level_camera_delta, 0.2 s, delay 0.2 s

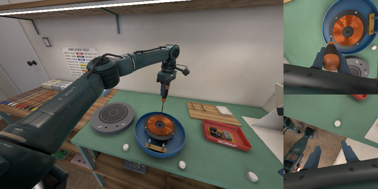R 410 305 116, 0 100 -1, 95 0 32, 54. L 127 263 461, -1 100 0, -70 -1 -72, 29. Base. Camera 480, 0 51 86, 100 0 0

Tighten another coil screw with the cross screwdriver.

R500500500 L499500497501390500471 B500500500
